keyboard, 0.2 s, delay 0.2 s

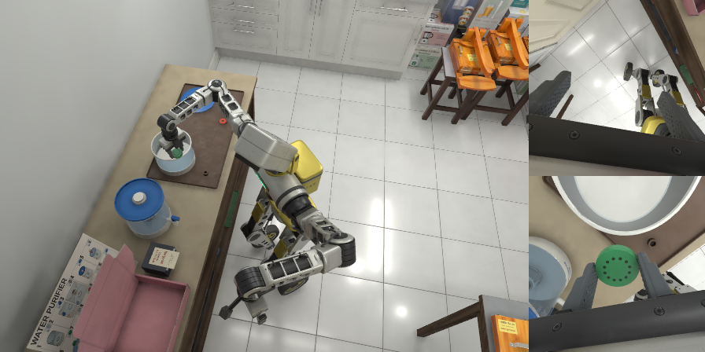R -394 1364 989, 0 100 0, 68 0 73, 50. L -25 1083 246, 0 100 0, -49 0 87, 110. Base. Camera 1591, 1 85 53, 100 -1 0

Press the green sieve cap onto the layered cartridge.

R> a29 r12 s53 x10
